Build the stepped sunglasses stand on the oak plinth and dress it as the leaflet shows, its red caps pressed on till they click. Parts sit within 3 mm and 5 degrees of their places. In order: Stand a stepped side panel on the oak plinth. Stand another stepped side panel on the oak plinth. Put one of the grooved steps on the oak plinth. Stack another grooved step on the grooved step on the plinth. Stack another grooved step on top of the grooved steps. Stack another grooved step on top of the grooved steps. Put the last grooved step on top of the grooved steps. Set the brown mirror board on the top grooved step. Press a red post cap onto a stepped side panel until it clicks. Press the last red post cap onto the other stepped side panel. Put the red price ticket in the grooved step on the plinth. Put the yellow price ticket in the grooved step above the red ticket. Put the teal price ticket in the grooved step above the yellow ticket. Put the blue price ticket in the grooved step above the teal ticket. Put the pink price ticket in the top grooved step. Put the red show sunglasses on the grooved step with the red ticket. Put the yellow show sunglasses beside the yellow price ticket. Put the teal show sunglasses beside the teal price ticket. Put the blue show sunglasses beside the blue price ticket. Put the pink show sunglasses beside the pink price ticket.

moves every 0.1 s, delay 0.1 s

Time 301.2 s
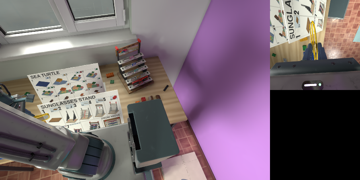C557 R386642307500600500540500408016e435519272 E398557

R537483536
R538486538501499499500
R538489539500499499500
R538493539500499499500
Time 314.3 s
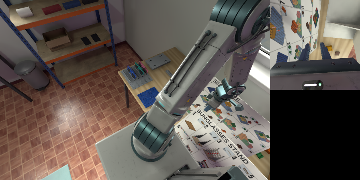C557 R601673336500600500425500433031e557538329 E471557

R465510541e476505525
R465510541500502500497e476506524
R465509540500502500497e476507523
R464509540501502500500e475508523
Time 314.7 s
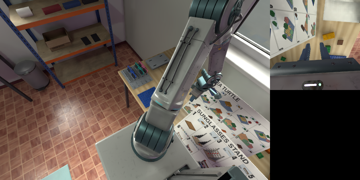C557 R586677354500600500423500436028e547541339 E471557

R464510541501502500500
R465510541
R465510541500502500500
R464510541
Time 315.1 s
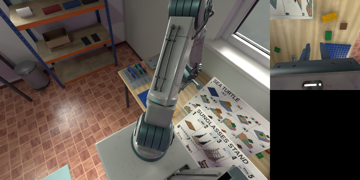C557 R570682371500600500421500438028e534545349 E471557

R464510541500502501500
R465510540e467517519
R465510540500502500500e466518517
R464510541e468518515
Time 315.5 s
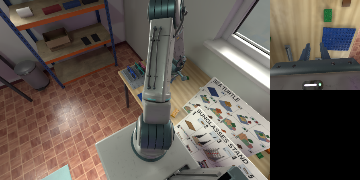C557 R555686388500600499420500440028e520552357 E471557

R465510541501502500500e470519514
R466510541501502500500
R465510540500502500500
R464510540500502500500
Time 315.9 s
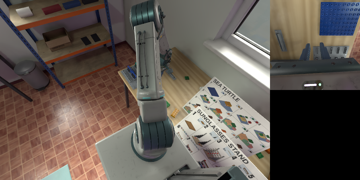C557 R539690406500600499418500443028e507562363 E471557

R465510541
R466510541501502500500
R465510541e478530510
R465510541500502500500e479533509
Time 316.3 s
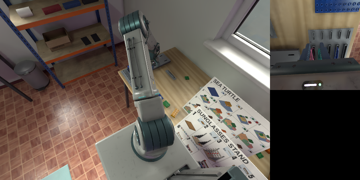C557 R524695424500600500416500445028e497574368 E471557

R465510541500502500500e483535509
R467511539501502500500e487535508
R475513529e492531507
R485515518
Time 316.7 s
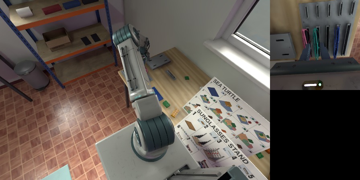C557 R510700439501600499415500447028e491589371 E471557

R494510508
hold
hold
hold
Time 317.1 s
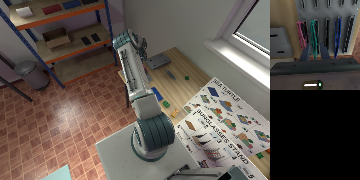C557 R509702441500600500415500447028e491592372 E471557

hold
hold
R501500500
R501500501
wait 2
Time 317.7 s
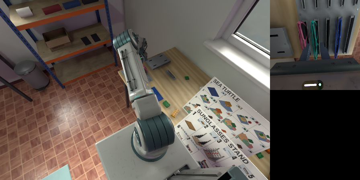C557 R509702441500600500415500447028e491592372 E471557

hold
R502505499500501501500
R503511499
R502513500
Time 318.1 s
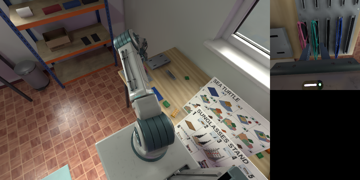C557 R510705441499600500414500448028e492593373 E471557

R499511500500500500497
R496506499500500500496
R495502497500500500497
hold
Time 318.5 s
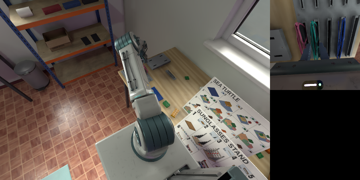C557 R508708440500600500414500448021e492595373 E471557

R498500499500500500497
hold
R500500500500500500497
hold
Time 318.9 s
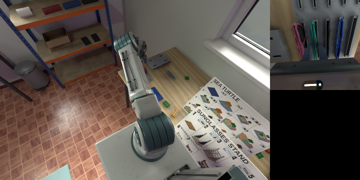C557 R508708440500600500414500448016e491595373 E471557

R500499500500500500497
hold
hold
R500500500
R500499500
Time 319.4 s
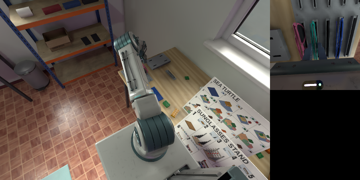C557 R508708440500600500414500448016e491595373 E471557

R500492500
R500485499
R501483496
R501485492
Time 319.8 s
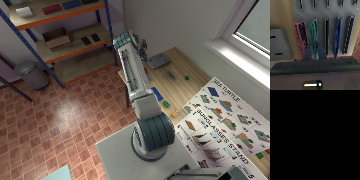C557 R508702439500600500414500448016e491591372 E471557

R501484485
R501482478
R501476470
R501471464e491458480
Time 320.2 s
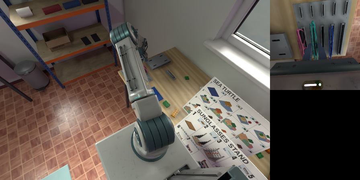C557 R509695431500600500414500448016e489578367 E471557

R501468460499500500500e492457477
R501470461e495459476
R503475468e498467480
R503482476
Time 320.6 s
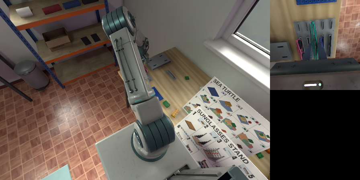C557 R509682415499600500415500448016e487561358 E471557

R501490487
hold
hold
hold
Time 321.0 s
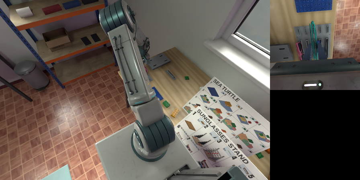C557 R510680412500600500415499448016e487557355 E471557

B499500500
B493500500
B483500500
B470500500
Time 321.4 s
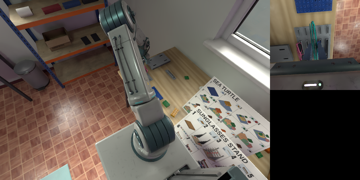C557 R510680411500600499415499448016e487558355 E471557

B458500500
B449500500
B442500500
B437500500
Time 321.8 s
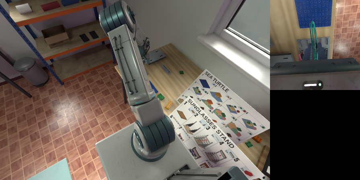C557 R510680412500600499415499448016e487558355 E471557

B435500500
B436500500
R500500500 B439500500
B445500500
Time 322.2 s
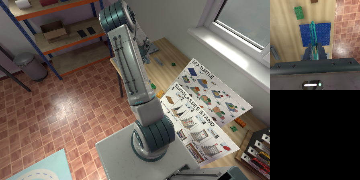C557 R510680412500600499415499448016e487558355 E471557

B453500500
B463500500
B474500500
B486500500
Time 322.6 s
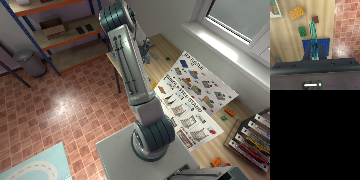C557 R510679412500600500415499448016e486558356 E471557

hold
hold
hold
hold
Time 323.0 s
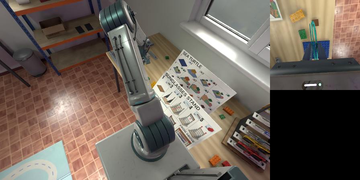C557 R510680412500600499415499448016e487558355 E471557

hold
hold
E498500
E483500
E456500
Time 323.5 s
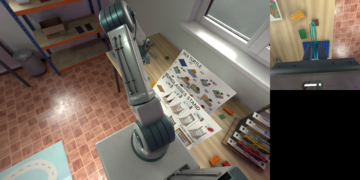C557 R509680412500600499415499448016e486558355 E471557

E423500
E391500
E367500
E352500
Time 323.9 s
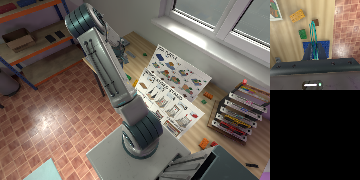C557 R450680404500600499437499422016e447558343 E451557

E349500
E358500
E377500
E406500
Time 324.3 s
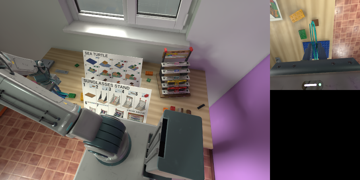C557 R359680341500600499495499400016e393558290 E415557

E441500
hold
hold
hold
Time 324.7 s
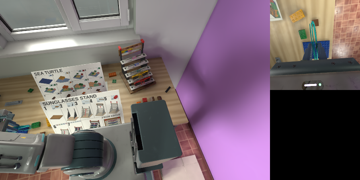C557 R336680300500600499521499402016e382558260 E400557

hold
hold
hold
R509494513500499500500
R518488527
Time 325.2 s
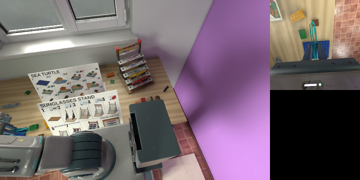C557 R338678303501600500523500403016e382557261 E399557

R525484537500498500500
R528483541500498500500
R529482542500498500500
R531483541500498500500
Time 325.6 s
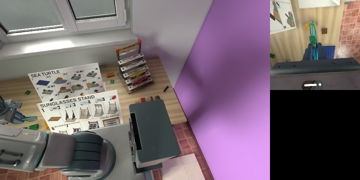C557 R350671320500600500526499403016e387550271 E399557

R533484540500498500500e514488522
R536486539500498500500
R538488536500497500500
R541489534
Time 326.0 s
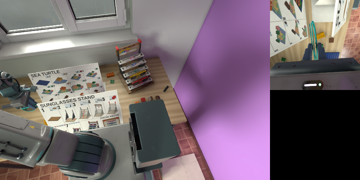C557 R363665334500600499529499404016e394544281 E399557

R544492531500498500500
R546495527500497499500
R548497524e517492519
R549498522500498500500e517493519
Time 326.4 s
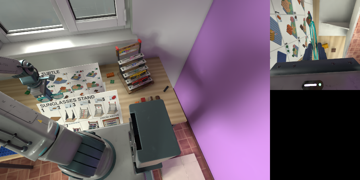C557 R383663347500600499532499405016e403540291 E399557

R550500521500498500500
R550501521500498500500
R550502520500498500500
R550503520500497500500
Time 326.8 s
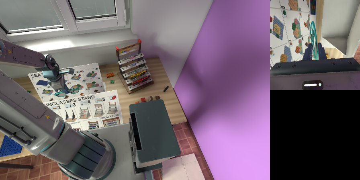C557 R404663356500600499535499406016e412537300 E399557

R550504520
R550504522500498499500e519502523
R550504522500498499500e518504523
R549504523501498500500e520505524
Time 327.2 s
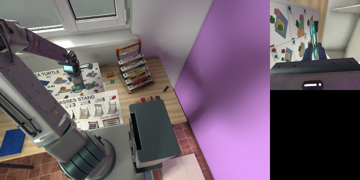C557 R428665367500600499539499408016e421538311 E399557

R548504524501498500500
R547505525500497500500
R547505527
R547504528500498500500
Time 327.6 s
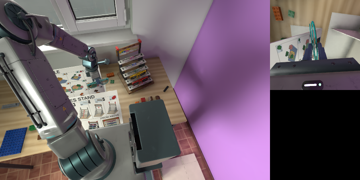C557 R446667377500600499542499409016e431541323 E399557

R546503528500498500500
R544504528500498500500e520516524
R539504526500498500500
R532503523501498500500
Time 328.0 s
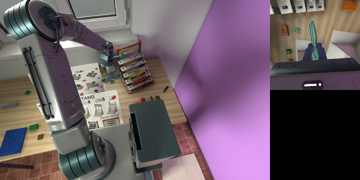C557 R465669389500600498545499410016e440548333 E399557

R525502517
R520502513500499500500
R517501512
R516501512500499499500
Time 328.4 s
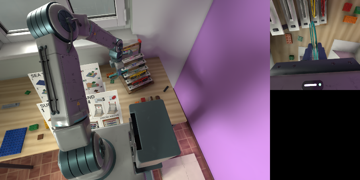C557 R474670395500600498546499411016e446552338 E399557

R516501512501499499500
R516502512501499500500
R517502512
R517501512500499500500
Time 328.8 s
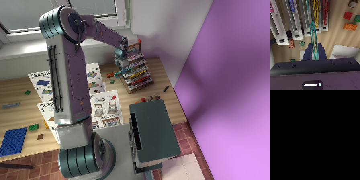C557 R481671401500600499547499412016e450555341 E399557

R516501511
R515501512
R516501512500499500500
R516502512e508512508
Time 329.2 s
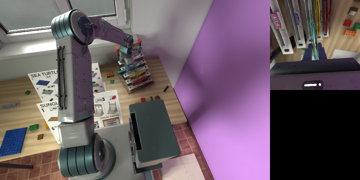C557 R488671406500600499548499412016e455560345 E399557

R516502512e508512508
R516502512501499500500e510512508
R516501512
R516501512500499500500
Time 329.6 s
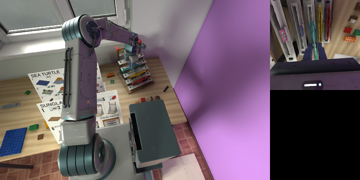C557 R496672412500600499550499413016e459565348 E399557

R515501513
R515503512
R510508510
R504513507
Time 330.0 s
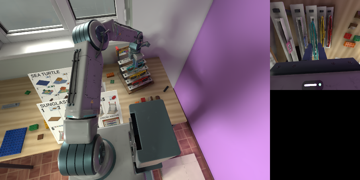C557 R501674416500600499550499413016e464571351 E399557

R500509504
R500503501
hold
hold
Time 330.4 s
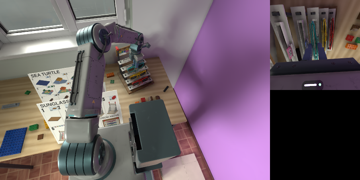C557 R501676417500600499550499413016e464573352 E399557

hold
hold
hold
R499500499
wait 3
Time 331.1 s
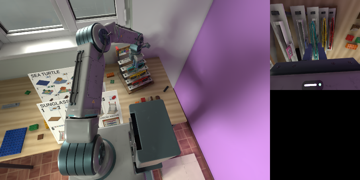C557 R501676417500600499550499413016e464573352 E399557

R501502501500501500500
R502504502500502500500
R502506501500502500500
R501507500
R499507501
